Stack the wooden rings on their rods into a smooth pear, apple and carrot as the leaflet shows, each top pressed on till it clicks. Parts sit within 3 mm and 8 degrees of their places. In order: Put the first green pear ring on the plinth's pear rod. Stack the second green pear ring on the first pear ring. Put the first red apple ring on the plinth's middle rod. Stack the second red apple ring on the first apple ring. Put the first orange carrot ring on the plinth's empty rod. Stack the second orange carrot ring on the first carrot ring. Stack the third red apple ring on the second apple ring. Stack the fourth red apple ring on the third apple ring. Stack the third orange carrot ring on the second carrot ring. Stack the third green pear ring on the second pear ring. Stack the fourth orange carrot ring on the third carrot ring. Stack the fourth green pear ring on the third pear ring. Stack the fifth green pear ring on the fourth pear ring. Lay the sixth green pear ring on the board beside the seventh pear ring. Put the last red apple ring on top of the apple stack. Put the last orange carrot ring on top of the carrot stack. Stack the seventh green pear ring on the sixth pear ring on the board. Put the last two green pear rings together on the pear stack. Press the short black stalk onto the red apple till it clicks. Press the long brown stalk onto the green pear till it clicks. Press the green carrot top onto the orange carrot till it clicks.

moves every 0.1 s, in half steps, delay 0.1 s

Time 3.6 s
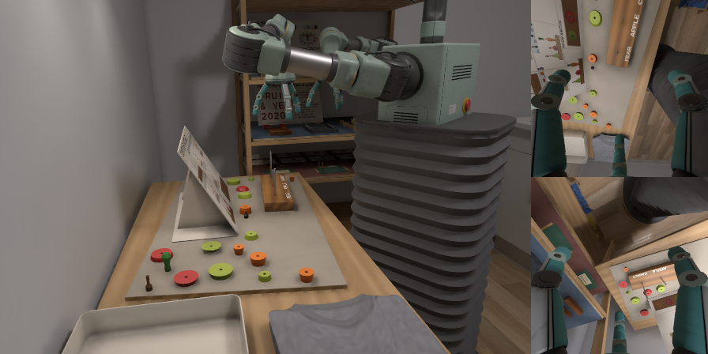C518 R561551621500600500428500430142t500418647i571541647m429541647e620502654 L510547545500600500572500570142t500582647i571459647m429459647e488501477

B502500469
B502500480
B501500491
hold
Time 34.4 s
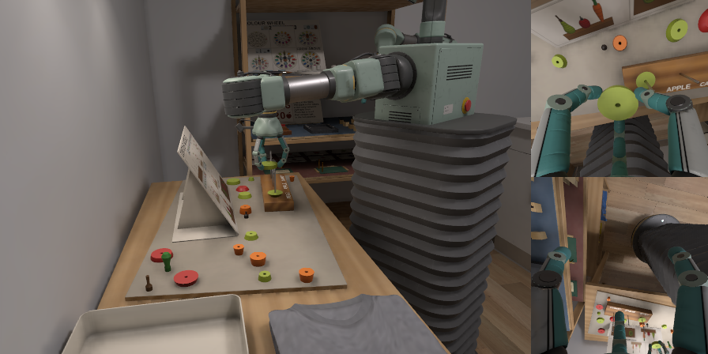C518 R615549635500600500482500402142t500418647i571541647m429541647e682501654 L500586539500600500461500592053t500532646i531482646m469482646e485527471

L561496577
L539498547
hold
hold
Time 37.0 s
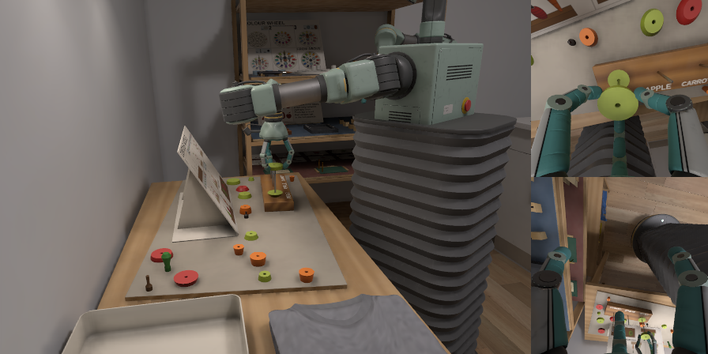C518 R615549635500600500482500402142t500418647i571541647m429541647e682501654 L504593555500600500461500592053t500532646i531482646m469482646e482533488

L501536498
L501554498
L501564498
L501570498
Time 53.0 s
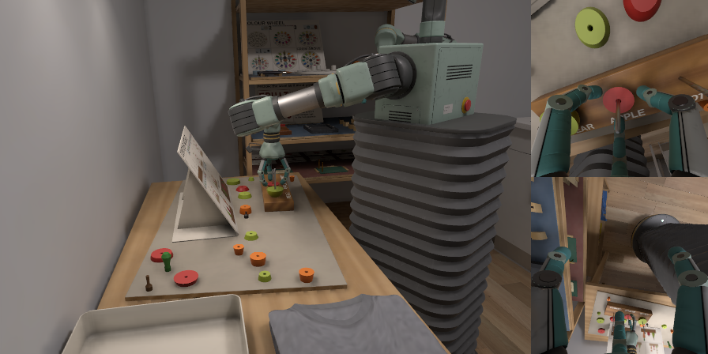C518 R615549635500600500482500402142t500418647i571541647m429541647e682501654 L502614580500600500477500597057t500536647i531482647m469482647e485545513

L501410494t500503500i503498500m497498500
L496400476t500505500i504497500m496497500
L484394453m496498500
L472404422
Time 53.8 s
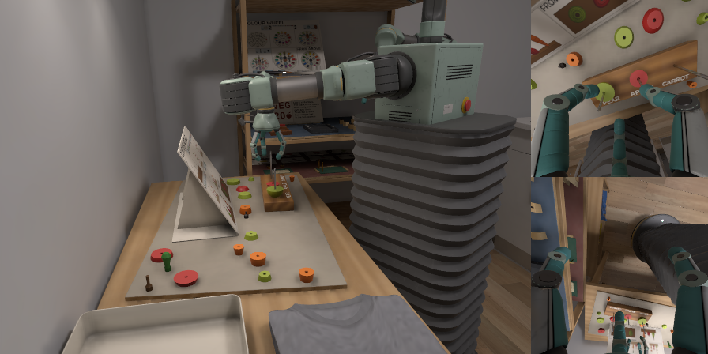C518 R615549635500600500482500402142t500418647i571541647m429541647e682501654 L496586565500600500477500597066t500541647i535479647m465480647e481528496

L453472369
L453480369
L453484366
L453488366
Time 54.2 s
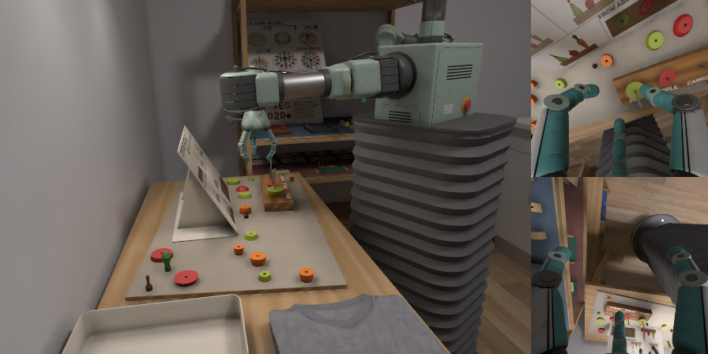C518 R615549635500600500482500402142t500418647i571541647m429541647e682501654 L488581544500600500477500597066t500541647i535479647m465480647e484524473

L453490366
L452492368
L452494368
L453496366
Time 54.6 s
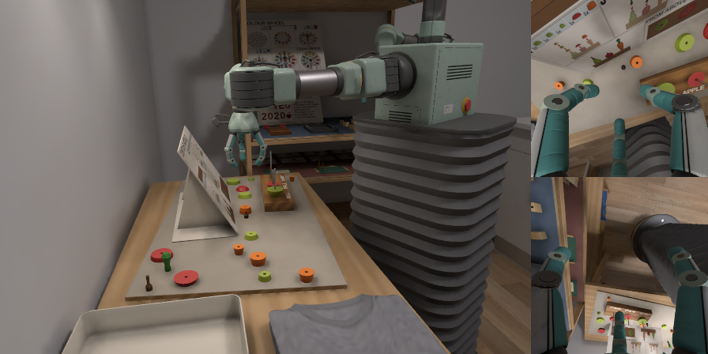C518 R615549635500600500482500402142t500418647i571541647m429541647e682501654 L480580522500600500477500597066t500541647i535479647m465480647e493521452

L453498366
L453500366
L453504366
L453506366e553490448
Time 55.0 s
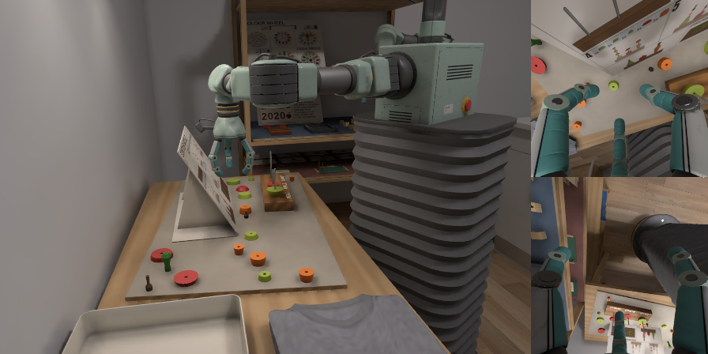C518 R615549635500600500482500402142t500418647i571541647m429541647e682501654 L472580500500600500477500597066t500541647i535479647m465480647e504518437

L453510369e548496456
L453514369
L453520369
L455528370
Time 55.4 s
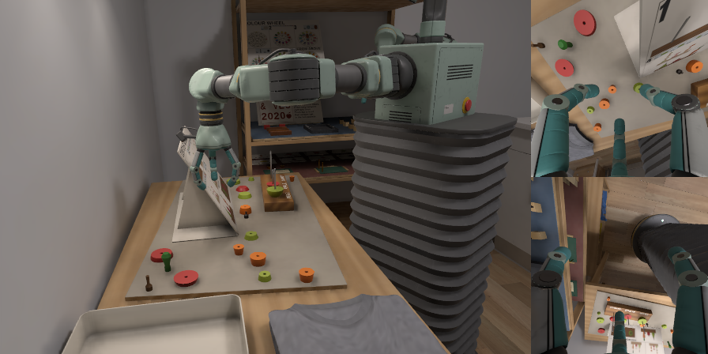C518 R615549635500600500482500402142t500418647i571541647m429541647e682501654 L463582478500600500477500597066t500541647i535479647m465480647e513516429

L456534373
L458546376
L458560384e497518501
L464578397
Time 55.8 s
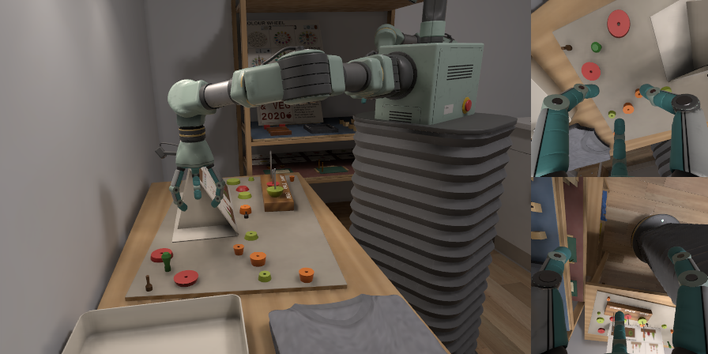C518 R615549634500600500482500402142t500418647i571541647m429541647e682501654 L455588457501600501477500597066t500541647i535479647m464480647e517515426

L470592414
L481590439
L490576463
L496548484
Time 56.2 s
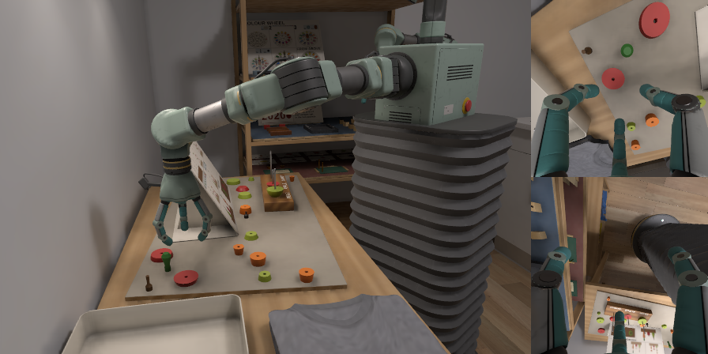C518 R615549634500600500482500402142t500418647i571541647m429541647e682502654 L450602442501600501477500597066t500541647i535479647m464480647e514519428

L500524493
hold
hold
hold
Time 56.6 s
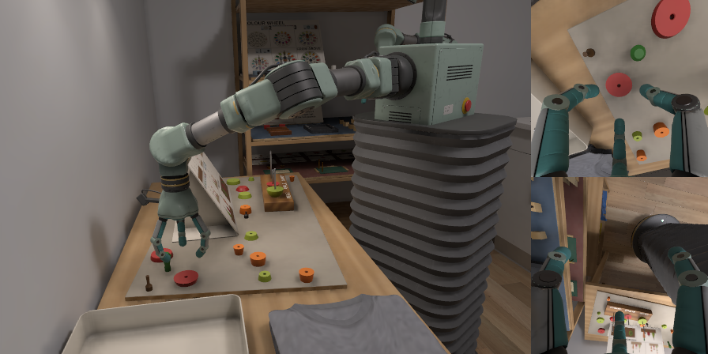C518 R615549635500600500482500402142t500418647i571541647m429541647e682502654 L449609440500600500477500597066t500541647i535479647m464480647e512521430

hold
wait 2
L503496502
hold
hold
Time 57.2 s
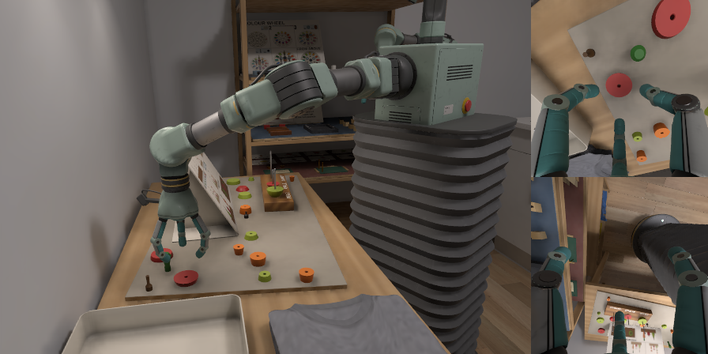C518 R615549635500600500482500402142t500418647i571541647m429541647e682502654 L449609440500600500477500597066t500541647i535479647m464480647e512521430

hold
L504520500
L505546499
L505566499
L504570498
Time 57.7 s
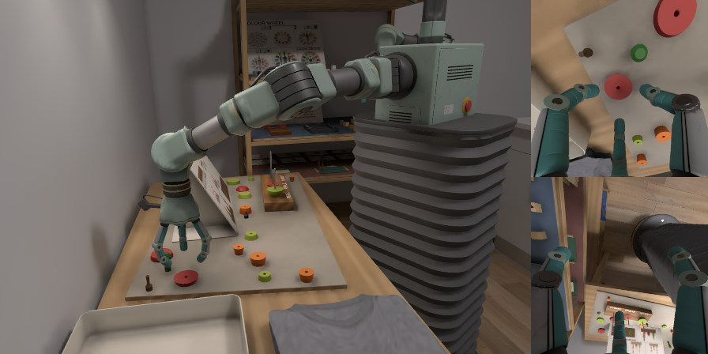C518 R615549635500600500482500402142t500418647i571541647m429541647e682502654 L449614440500600500477500597066t500541647i535479647m464480647e511521431

L503558499
L503544499
L503526499
L503514499
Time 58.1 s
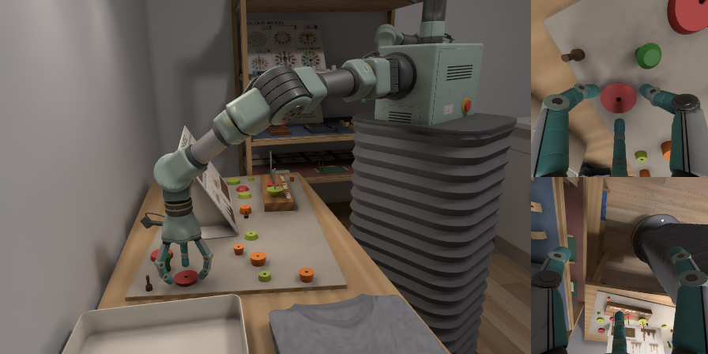C518 R615549635500600500482500402142t500418647i571541647m429541647e682502654 L449624440500600500477500597066t500541647i535479647m464480647e507523435

L503506499
hold
hold
hold
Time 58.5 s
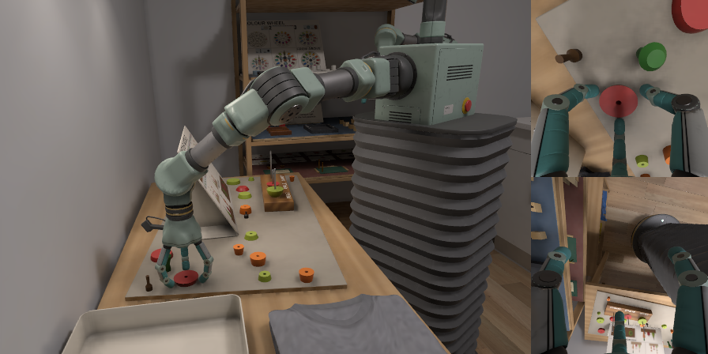C518 R615549635500600500482500402142t500418647i571541647m429541647e682502654 L449626440500600500477500597066t500541647i535479647m464480647e505524436

hold
Lt500494500i496503500m505503500
hold
Lt500494500i495503500
Lt500494500i495503500m505503500
Lt500498499i498501499m502501499
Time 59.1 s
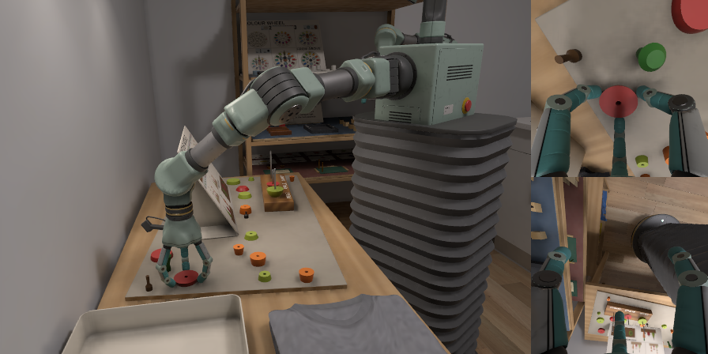C518 R615549635500600500482500402142t500418647i571541647m429541647e682502654 L449626440500600500477500597057t500536647i532481647m469482647e505524436

Lt500495498i494503498m506503498
Lt500494498i492504498m508504498
Li493504498m507504498
Lt500495499
hold
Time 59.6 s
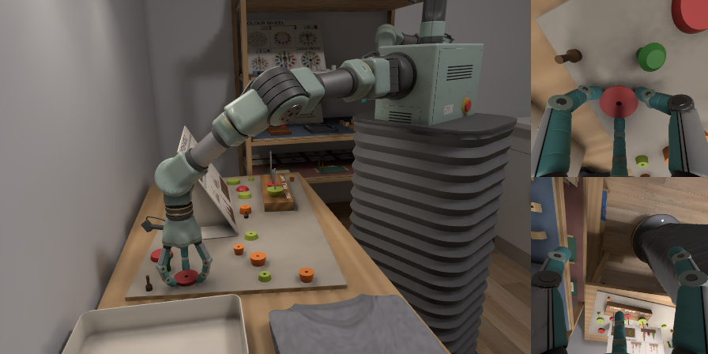C518 R615549635500600500482500402142t500418647i571541647m429541647e682502654 L449626440500600500477500597053t500533646i530482646m470483646e505524436

hold
L503494499
L503492499
L503486499
L503478499e500490496
L503468499
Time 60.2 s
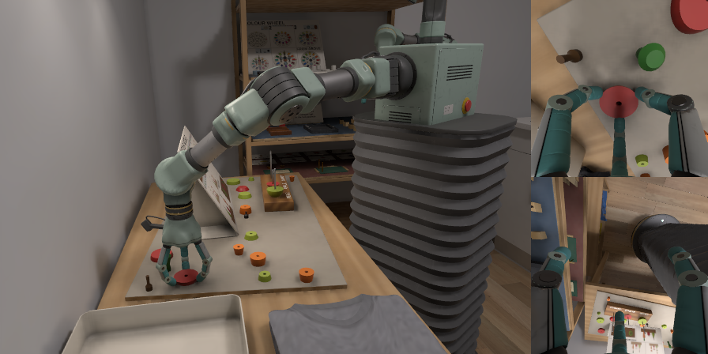C518 R615549635500600500482500402142t500418647i571541647m429541647e682502654 L449625440500600500477500597053t500534646i530482646m470483646e506524436

L503454499
L504430500
L505404503
L509382512
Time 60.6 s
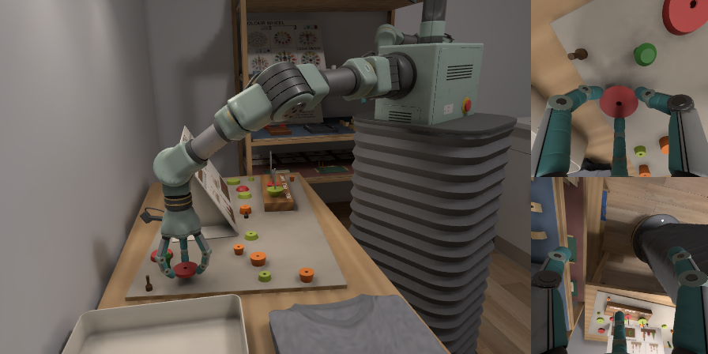C518 R615549635500600500482500402142t500418647i571541647m429541647e682502654 L449619440500600500477500597053t500534646i530482646m470483646e508521433

L515374525
L524378550e535470472
L534390572
L542410593
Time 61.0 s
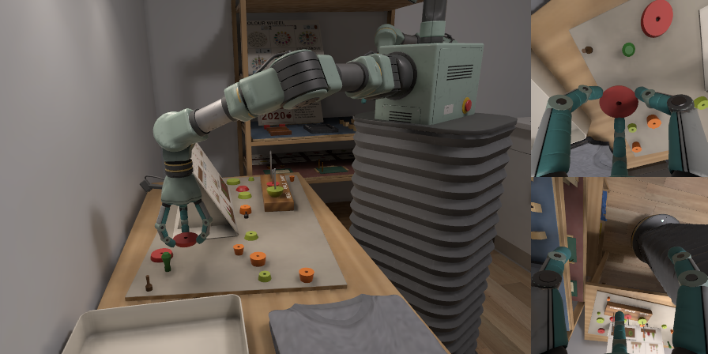C518 R615549634500600500482500402142t500418647i571541647m429541647e682502654 L451599443500600500477500597053t500534646i530482646m470483646e515515427

L549426605
L553442614
L555454618
L557464621e479506515
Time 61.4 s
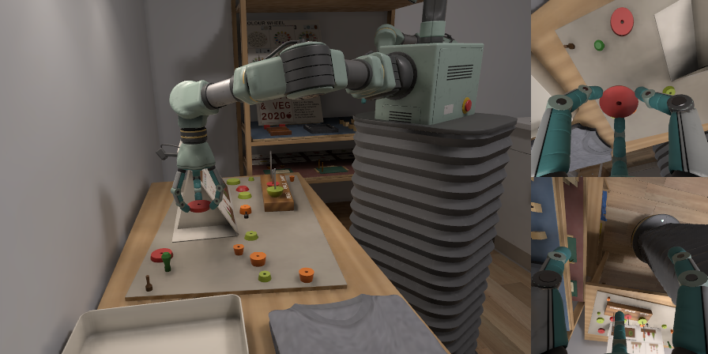C518 R615549635500600500482500402142t500418647i571541647m429541647e682502654 L458586460500600500477500597053t500534646i530482646m470483646e518512426

L558470624e470514522
L557476626
L559480627
L559486627
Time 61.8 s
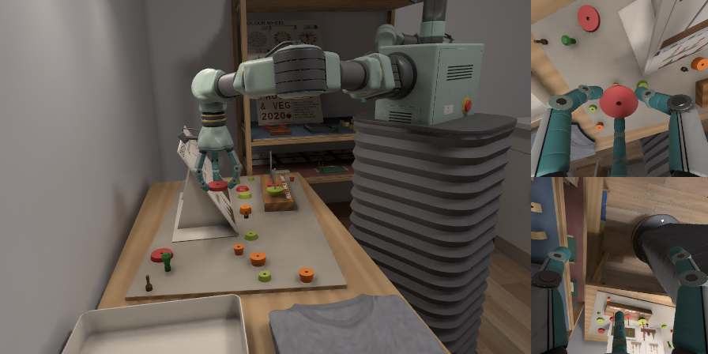C518 R615549635500600500482500402142t500418647i571541647m429541647e682502654 L467581480500600500477500597053t500534646i530482646m470483646e514513429

L559490627
L559492627
L559494627
L560496625
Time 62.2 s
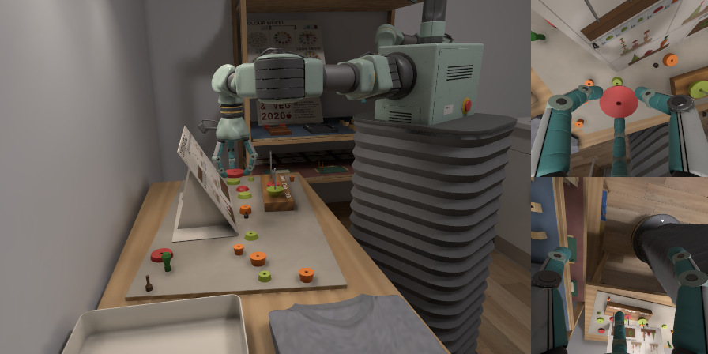C518 R615549635500600500482500402142t500418647i571541647m429541647e682502654 L476580501500600500477500597053t500534646i530482646m470483646e505516437

L560498625
L559500627
L560500628e434530621
L559502627
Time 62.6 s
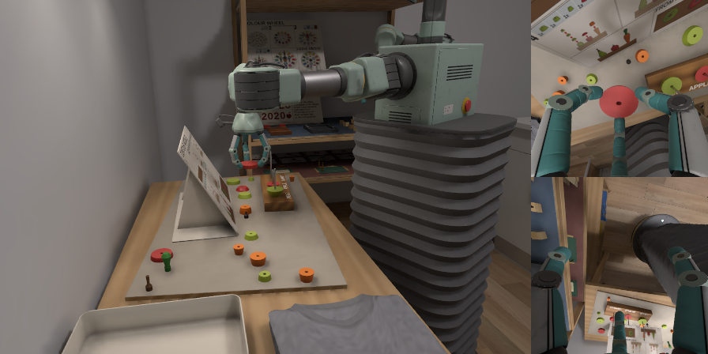C518 R615549635500600500482500402142t500418647i571541647m429541647e682502654 L485580522500600500477500597053t500534646i530482646m470483646e493522453

L559504627
L560508625
L560510625
L558514624
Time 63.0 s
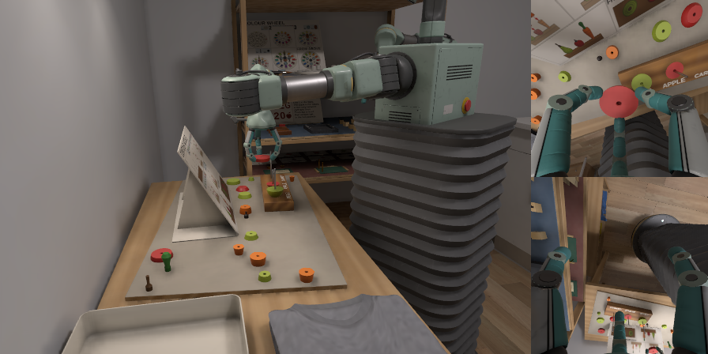C518 R615549635500600500482500402142t500418647i571541647m429541647e682501654 L495581544500600500477500597053t500534646i530482646m470483646e484527474

L558520624
L557530621
L554540615
L543550591
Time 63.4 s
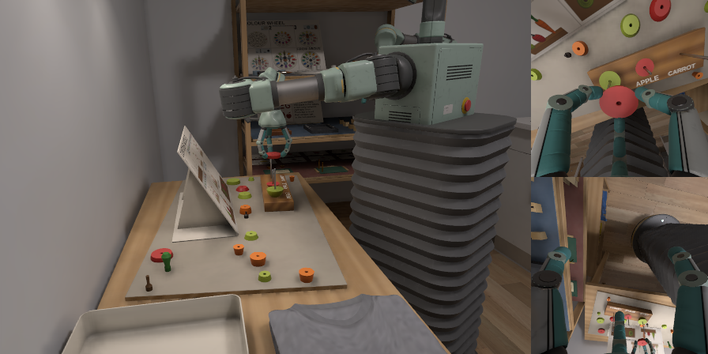C518 R615549635500600500482500402142t500418647i571541647m429541647e682501654 L504585565500600500477500597053t500534646i530482646m470483646e481532499

L530552563
L518538532
L509520512
hold
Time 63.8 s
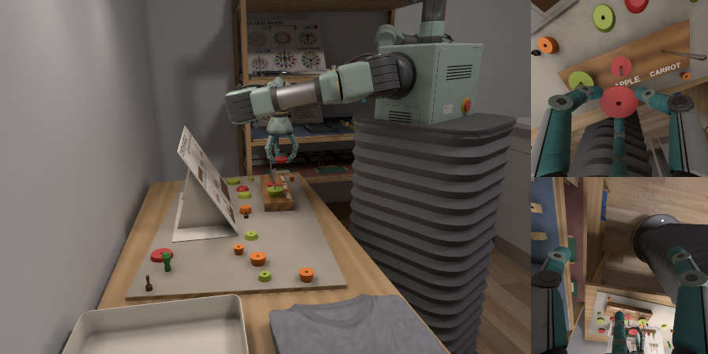C518 R615549635500600500482500402142t500418647i571541647m429541647e682501654 L510593577500600499477501597053t500534646i530482646m470483646e483537512

hold
hold
hold
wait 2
L499496497
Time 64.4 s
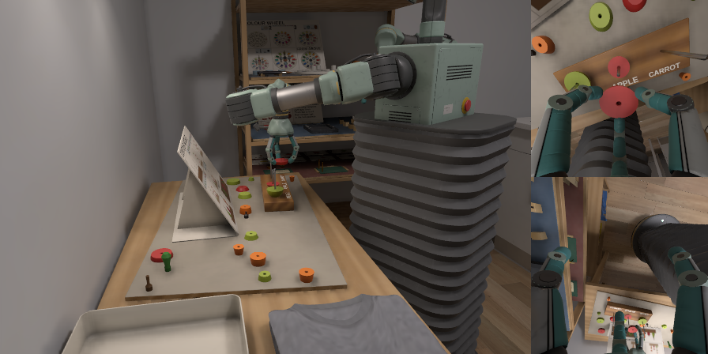C518 R615549635500600500482500402142t500418647i571541647m429541647e682501654 L510594578500600500477500597053t500534646i530482646m470483646e483538513

hold
L499498497
L499498497
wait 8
L487506502
L474514505
L462522509
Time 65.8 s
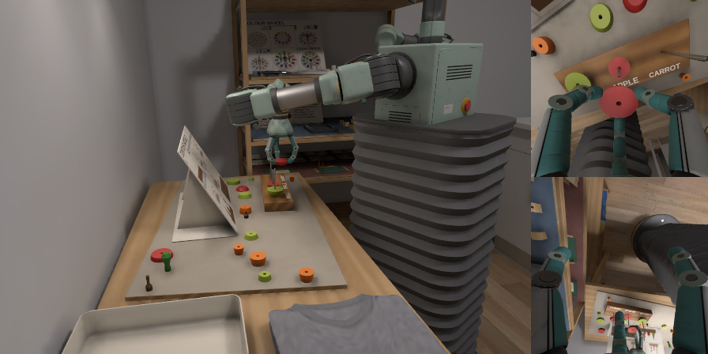C518 R615549635500600500482500402142t500418647i571541647m429541647e682501654 L509594578500600500477500597053t500534646i530482646m470483646e483538513

L460524508
L471522506
L485518502
L496514500
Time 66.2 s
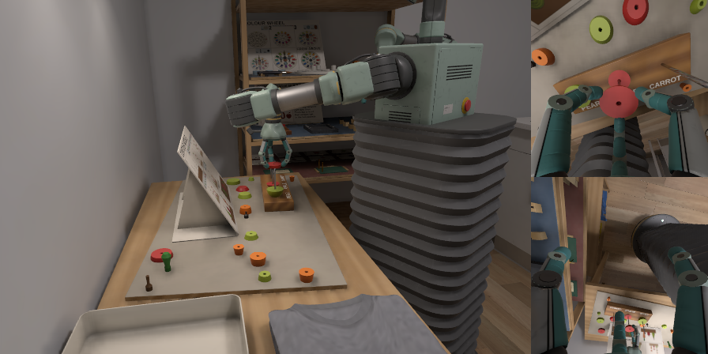C518 R615549635500600500482500402142t500418647i571541647m429541647e682501654 L503598580500600500477500597053t500534646i530482646m470483646e484539512

L500512500
L501516498
L501520498
L502534497
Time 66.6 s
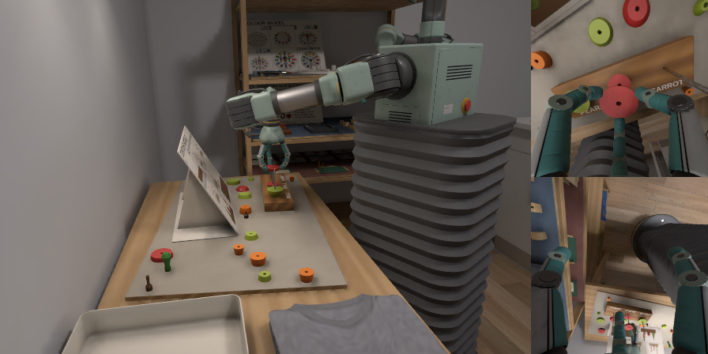C518 R615549635500600500482500402142t500418647i571541647m429541647e682501654 L502601580500600500477500597053t500534646i530482646m470483646e484541512

L501546498
L501556498
L501556498
L501542498
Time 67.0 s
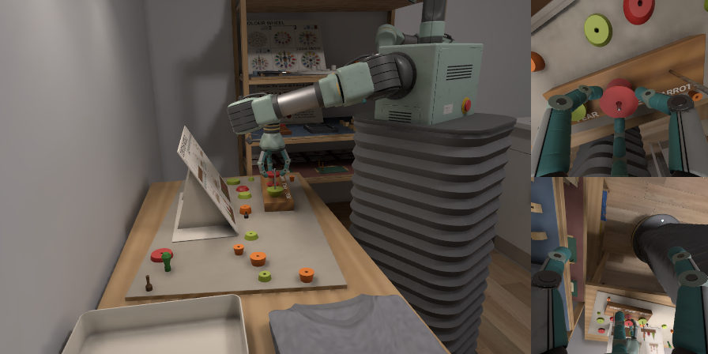C518 R615549635500600500482500402142t500418647i571541647m429541647e682501654 L502608580500600500477500597053t500534646i530482646m470483646e485545512

L501526498t500497499i495502499m506502499
Lt500499500i498501500m502501500
Lt500501500i501500500m499500500
Lt500502500i502499500m498499500
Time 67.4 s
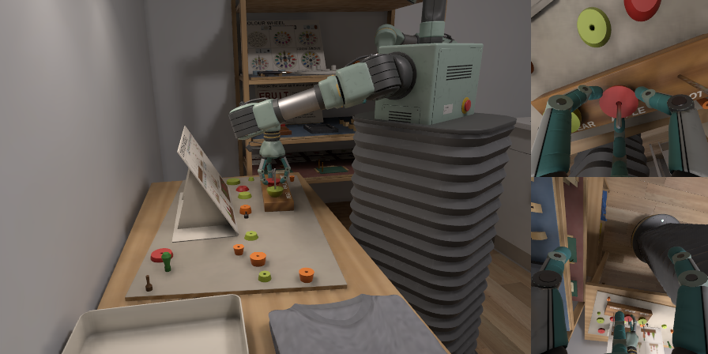C518 R615549635500600500482500402142t500418647i571541647m429541647e682501654 L502614580500600500477500597054t500534646i531482647m470482647e486548512

Lt500503500i503498500m497498500
Lt500504500i504498500m496498500
Lt500504500i502499500m497498500
Lt500503500
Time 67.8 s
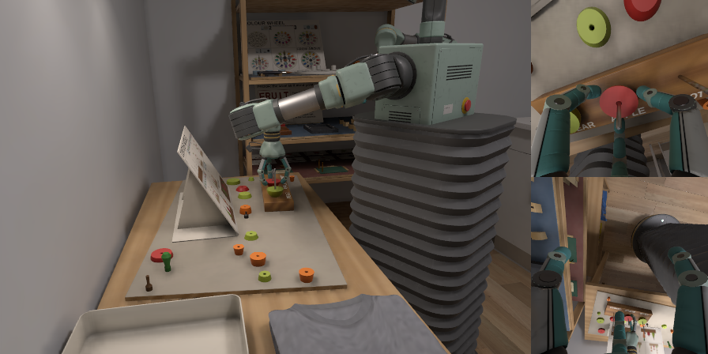C518 R615549635500600500482500402142t500418647i571541647m429541647e682501654 L502614580500600500477500597060t500537647i533481647m467481647e486548512

Lt500502500i501500500
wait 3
L501490498
L501480498
L501460498
